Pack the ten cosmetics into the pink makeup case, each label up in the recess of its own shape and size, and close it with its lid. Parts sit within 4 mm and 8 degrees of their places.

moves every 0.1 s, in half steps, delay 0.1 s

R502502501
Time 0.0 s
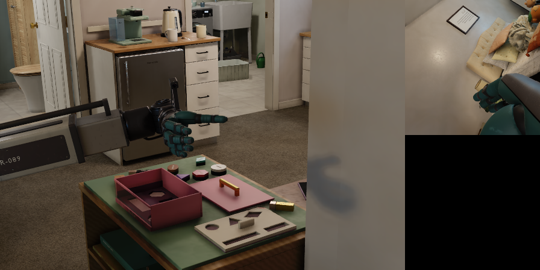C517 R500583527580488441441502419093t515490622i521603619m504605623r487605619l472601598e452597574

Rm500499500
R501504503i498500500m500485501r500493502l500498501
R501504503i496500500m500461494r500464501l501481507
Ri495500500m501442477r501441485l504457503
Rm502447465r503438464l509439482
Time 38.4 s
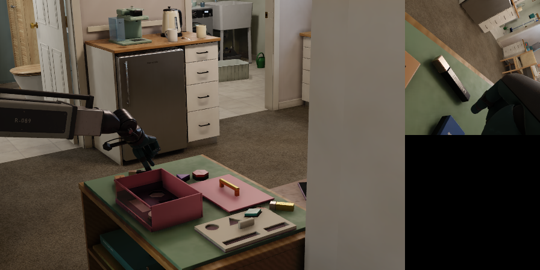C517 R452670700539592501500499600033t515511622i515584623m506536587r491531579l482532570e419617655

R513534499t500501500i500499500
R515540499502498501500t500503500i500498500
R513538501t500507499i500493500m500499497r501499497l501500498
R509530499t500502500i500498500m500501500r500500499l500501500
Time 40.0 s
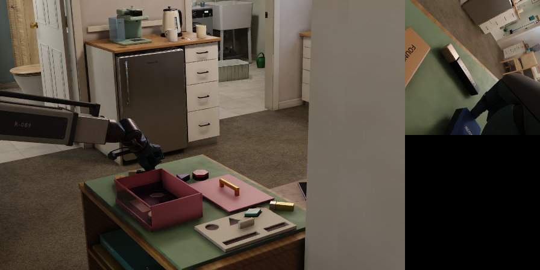C517 R455676700539592503498498600020t515518622i515574623m507534581r492530573l484531564e422623655

R503412493500498500500m500499496r500499496l500499496
R506416483500494500500m500499496r500499496
R514440458500486500500m500499496r500499496l500500498
R523470429500476500500m500499496r500499496l500501498
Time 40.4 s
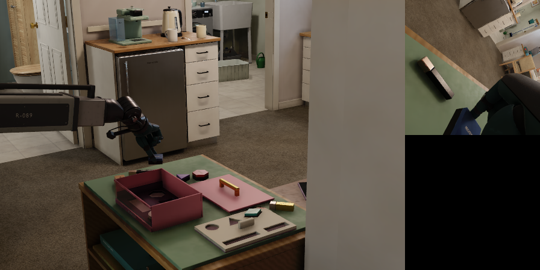C517 R455657697539592504495498600020t515518622i515574623m507532576r492529569l483530559e422608653

R532490405500468500500
R536502389500462500500m500500497r500500497
R539510382500460500500
R539514382500462500500
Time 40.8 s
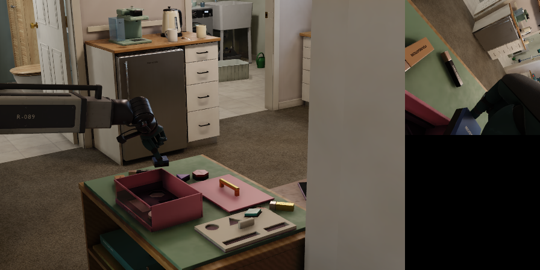C517 R462654676537592514470497595019t515518622i515574623m507532572r492528566l483531557e431605635

R533518397499466502500m500501498r500501498
R528518416497472501500
R519514445497482501500
R511510472497490501500
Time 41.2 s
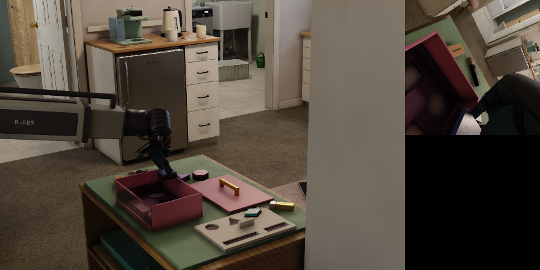C517 R468657656533592523449497586020t515518622i515574623m507533570r492529565l483531557e444607616

R505508491
hold
hold
hold
hold
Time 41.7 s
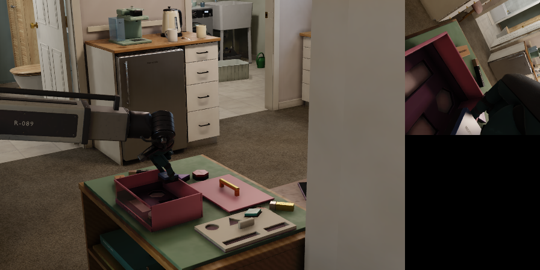C517 R468658654532592523446498584020t515518622i515574623m507533570r492529565l483531557e447607613

R501524498496500505500
R499546497494500511500
R502558501493500512500
R503558503493498512500
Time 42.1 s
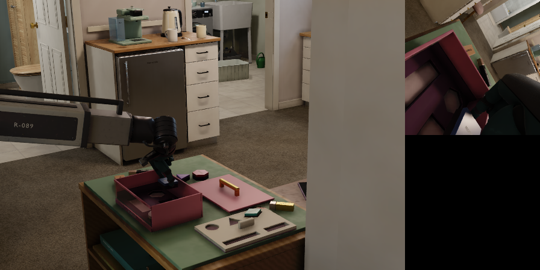C517 R468664653527594520446497584020t515518622i515574623m507533570r492529565l483531557e448611614

R503550503
R502540501
R500528500t500514497r500500498
R500518500t500510498i501490499
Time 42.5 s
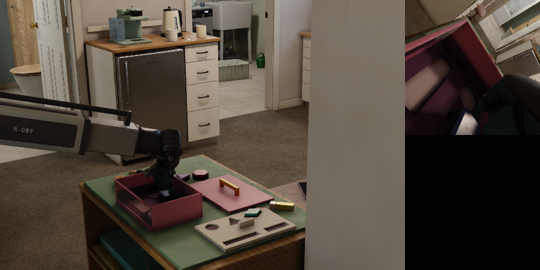C517 R468673653523596518446497584020t515518622i515574623m507533570r492529565l483531557e452619616

R504514501501500498500t500503500i500496500r500500499
R504514501502502494500t501500500i500501500r500500501
R500514500507502488500t500499500
R495514496511500483500i500501500
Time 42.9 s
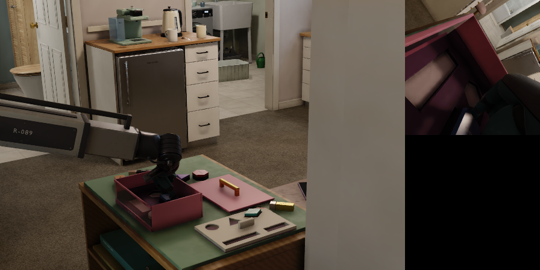C517 R469676654526595520446497584022t515517622i515575623m507533570r492529565l483531557e451622616

R497508497509500488500t500499500r500500499
R501504498t500497500i500503500r500500499
Rt500494500i500507500m500500504r500500503l500500503
Rt500495500i500506500m500501505r499501506l500500504
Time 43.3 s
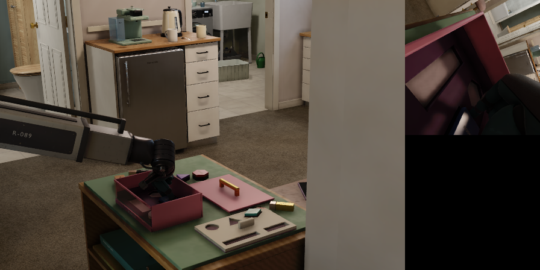C517 R468677653533591524446497584025t515515622i515578623m507533570r493529565l483531557e447624613

Rt500498500m500501511l499500509
Rt500501500m500502511l499500505
R500502500m499503510r500501503l500501508
R500494500m499503506r500501503l500501506
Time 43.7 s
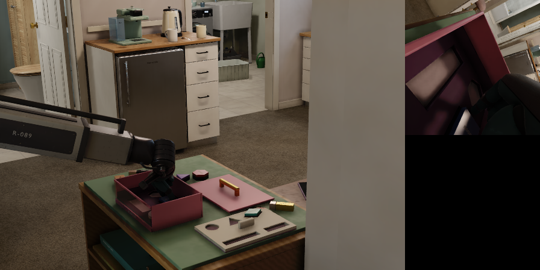C517 R468677653533591524446497584031t515512622i515583623m507534581r492530572l482531564e447624613

R499482502m500501503r500501503
R496454509m500501502r500501503l500501503
R491430518500502500500t500501500r500501503l500501503
R481428540500508500500t500504500i500497500
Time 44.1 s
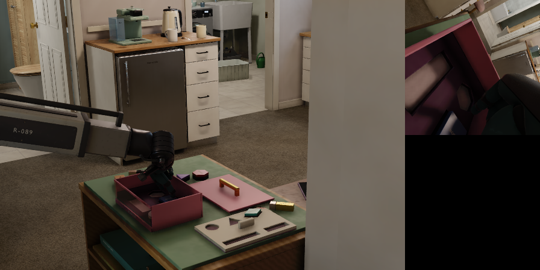C517 R467669654533591524446497584031t515513622i515583623m506536586r492531576l482532569e446619613

R472440562500512500500t500508500i500493500m500500501
R464466585500518500500t500511500i500490500
R456486603502522501500i500490500l501500500
R452498610502522501500i500496500
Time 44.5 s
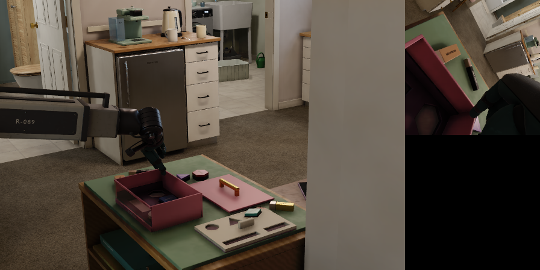C517 R461658669535592519456498590019t515521622i515575623m506536587r492532578l481532571e438608624

R451502612504524500500t500503500i500496500
R452504610504524500500t500497499i500494499
R451506612502524501500t500502499i501490499m500499497r500499497l501500498
R452512610502522501500t500501500i500499500m500501500r499500500l500501500
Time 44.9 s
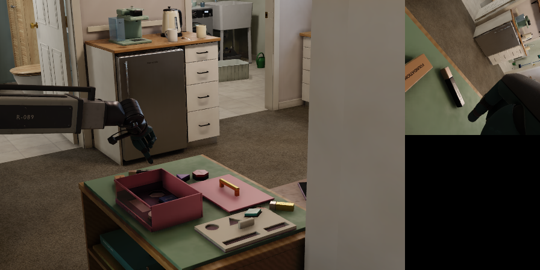C517 R450658693538592514473497596013t515523622i515568623m506536587r492532578l482532571e424608643

R452522608504522500500t500504500i500498500m500500499r500500499l501500500
R459542596504520500500t501508498i501496499m500499497r500499497l501499498
R468558580502516501500t500500501i500503500m500500501r500500501l500500501
R478552552502510501500r500500501
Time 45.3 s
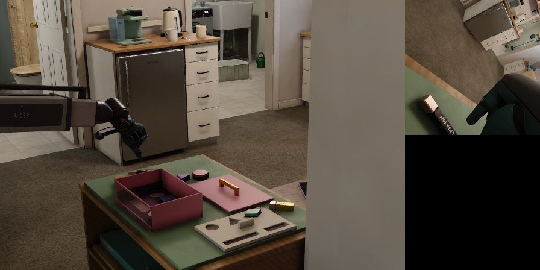C517 R441664714539591508488496599005t516529621i516563622m506536584r492531576l482532569e413612663

R490536526t499496501l500501502
R497518507500502500500
R502508501
hold
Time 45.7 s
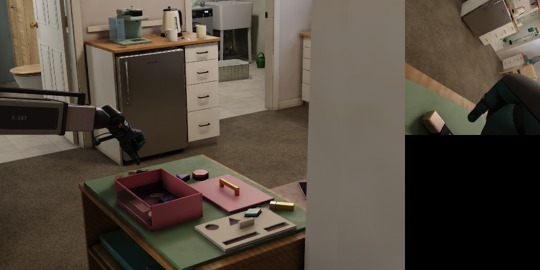C517 R438670720540592507492496600012t515526622i515569623m506536587r492531578l482532570e409618670

hold
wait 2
R510520502
R518536503t500502500
R520542503t500501500
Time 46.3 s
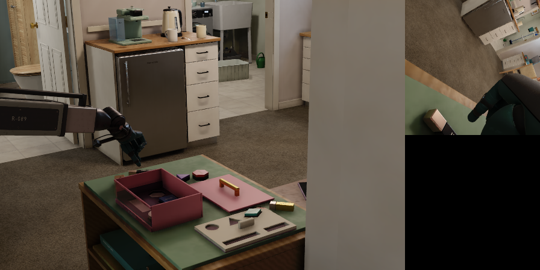C517 R439672720540591507492496600012t515525622i515569623m506536587r492531578l482532570e410619670

R516540502t500505499i500497500m500499498r500499498l501500499
R512532502t500501500i500501500m499500500r499500500l500500501
R506524500500498500500t500504500i500498500m500500501
Ri500496500m500500501l500500501
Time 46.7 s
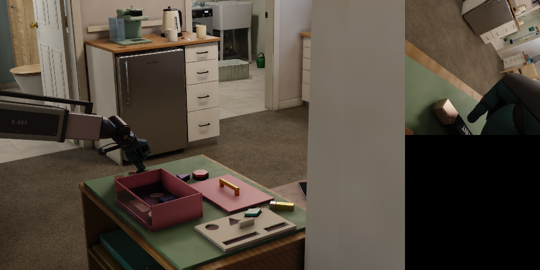C517 R442679721540591507492496600008t515528621i515568623m506536586r491531578l482532570e413626671

R502506501t500503501i500497500
R502502501t500503500i500496499r500500499
Rt500504500i501496499
Rt500505500i500498500
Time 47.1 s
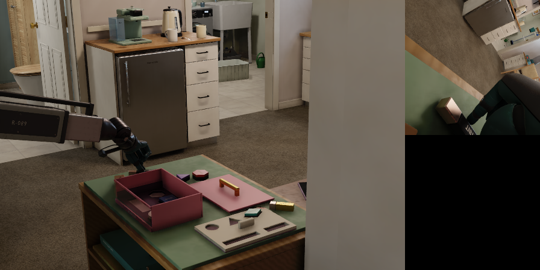C517 R442680721540591507491496600003t515532622i516564622m506536587r491531578l481532571e413627671

Ri500502500
Rt500502499i499503500m500500499
R503492499t501505497i501497499m500499497r500499497l501500498
R503478499t501510495i501492498m500498496r501499496l502499496
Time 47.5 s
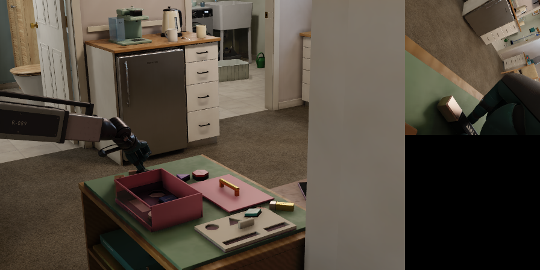C517 R442680721540592507491496600001t515535622i515566623m506536587r491532578l481532571e413627671

R504448495t501512496i502488498m500498496
R510420485i501489498m500498496r500499496l502500496
R526414461500496500500m500498496r500499496l502500496
R542428435500492500500m501499496r500499496
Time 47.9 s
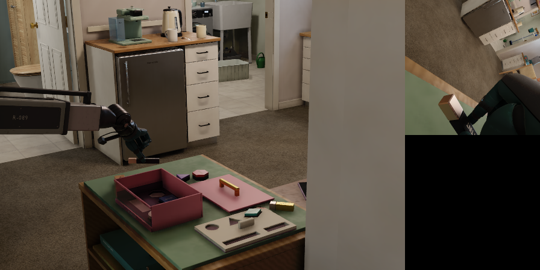C517 R444666718540591508491496599000t515537621i516564622m506534582r492530574l483531566e414617670

R558458411500490500500m501499496r500499496l501499496
R567484397500490500500t501512496i501491498m501499496r500499496l500499496
R572500390499488502500m500499496r500499496
R569504392499488502500m500499496r500499496l500500497
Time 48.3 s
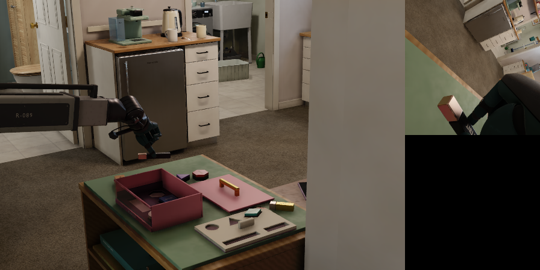C517 R456658698539591511483495598000t515536621i516563622m507532577r492529570l483530561e424608653

R572504390498488499500m500499496r500499496
R572504390498488499500
R572506389498488499500m500500497r500500497l501501498
R570506390497488501500
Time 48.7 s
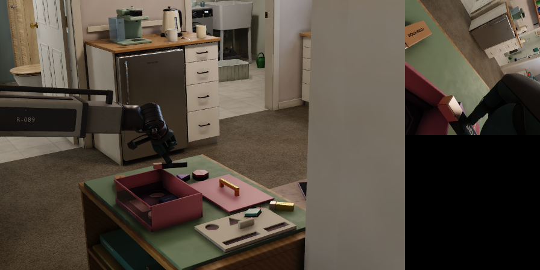C517 R471657675538591515474495596000t515536621i516563622m507531573r492528566l483530558e439608633

R572506390499488502500
R571504392497488501500m500501498r500501498
R572504390498488499500
R572506390498488499500
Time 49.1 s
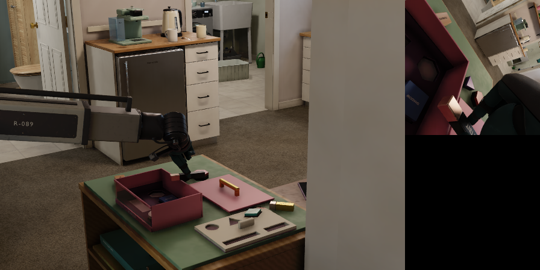C517 R485658651536591519464495593000t515536621i516563622m507532570r492529565l484531556e455608613

R571506392497490501500
R571504392497490501500
R571504392497488501500
R571508392497488501500
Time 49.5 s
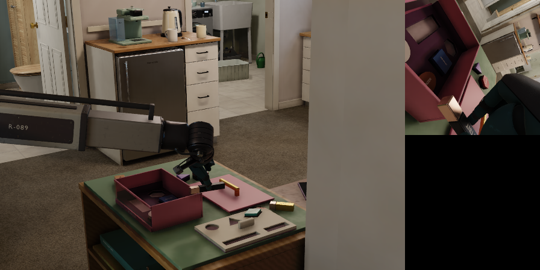C517 R500658627534591522456495590000t515536621i516563622m507533570r492529564l484531556e472609593

R571516392498488499500
R570530396498488499500
R562556406497490501500
R552574419497492501500
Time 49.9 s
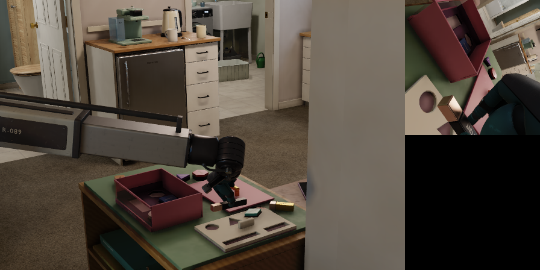C517 R515662604532591525448495585000t515536621i516563622m507533570r492529564l484531556e490612574

R535562447498494499500
R518540475
R507518492
hold
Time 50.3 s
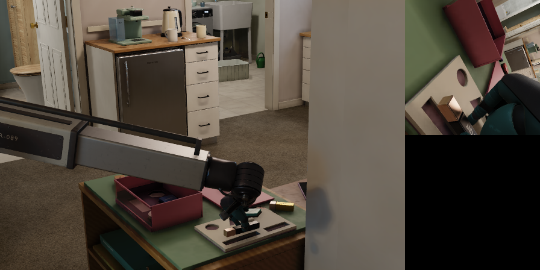C517 R521673594531591526445495583000t515536621i516563622m507533570r492529564l484531556e500622563

hold
hold
hold
R499502504
hold
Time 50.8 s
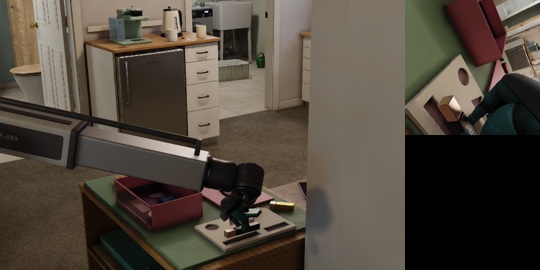C517 R521673594531592525445496584000t515536621i516563622m507533570r492529564l484531556e500622563

hold
hold
R498508499498498506500
R497512497496496509500
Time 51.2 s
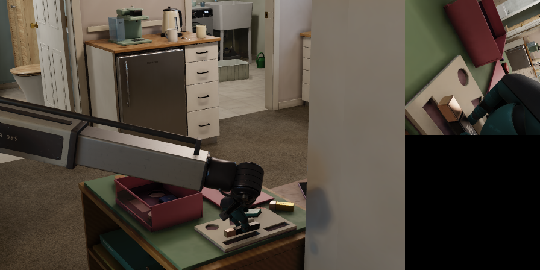C517 R521673594531592525445496583000t515536621i516563622m507533570r492529564l484531556e500622563

R499516497497496507500t502512496r499500498
R500518500t502509497i501493499r500500499
R501516503501500498500t500503499i500498500
R503512503t499500500i500501500r501500500
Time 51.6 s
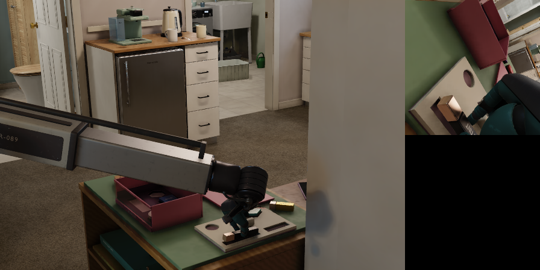C517 R521676593527593525443494582000t516536622i516563622m507533570r492529564l483531556e502625563

R502510501502500494500t500499500r500500501
R498508499505500491500t500499500i500501500r499500500
R497506501i500501500r499500500
R499504504t500497499i500503500
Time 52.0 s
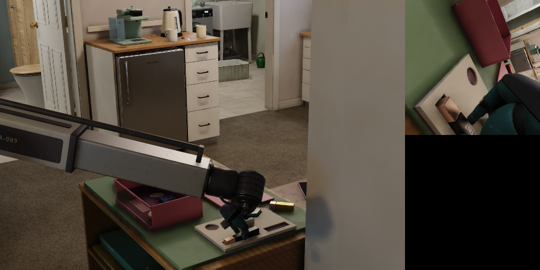C517 R521678593531591527443495582000t515534622i515565623m507533570r492529565l484531556e500627562

R499502504t500492499i500506500m500500504r500500503l500499504
Rt500493500i500505500m500501507r500501505l499500505
Ri500502500m499502512r500501505l499500509
Rt500498501m499502508l499500506
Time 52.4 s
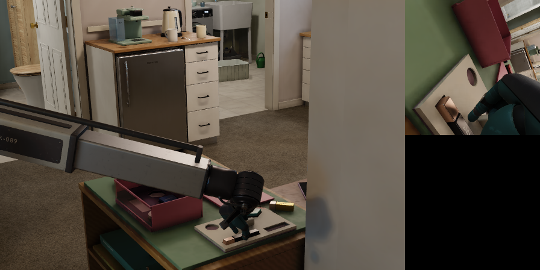C517 R521678594531591527443495582008t515528621i516570623m507533575r492529569l483531560e500627562

R501500503m499502506r499501503l500500506
R501492503t500499500m500501503r499501503l500500505
R499480504t500497500i500502500m500501503r499501503
R496460511500502500500t500494500i500505500m500501503r500501503l500501502
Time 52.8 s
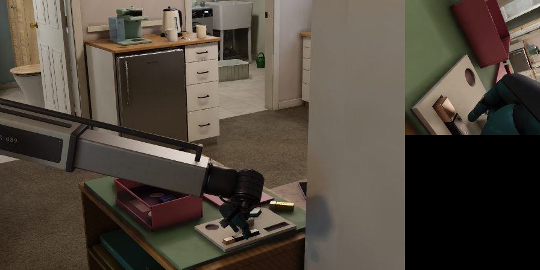C517 R521676594531591527443495582011t515526622i516570623m506535582r492530574l482531567e500626562

R493446525500504500500t500491500i499509500m500501503r500501503l501501502
R483458556500508500500t500489500i499511500l501501502
R476476585500512500500t500488500i500511500m500501502r500500502l500501502
R469492608500516500500l500501502
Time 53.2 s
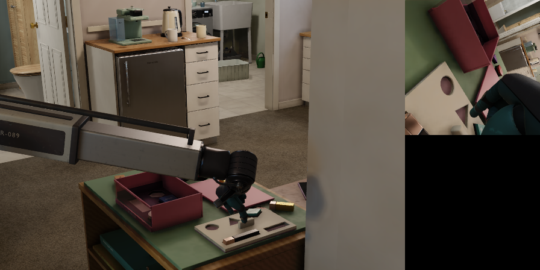C517 R518666602532591526447495585026t515516622i515579623m506536586r492532577l482531569e496617568

R465500619501518498500i500504500m500500501
R462502622501520498500
R463502621500520500500
R463502621500518500500
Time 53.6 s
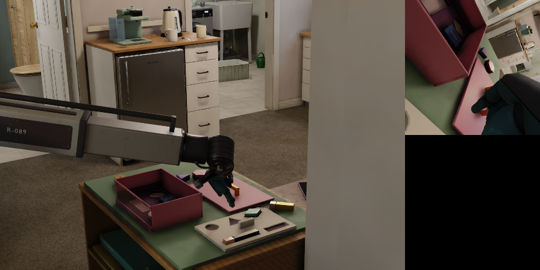C517 R511665627536591520460496591036t515510622i515585623m506536587r492531578l482532570e484616589

R464504621501518498500
R464504623501520498500
R464504623501520498500
R464506623501518498500
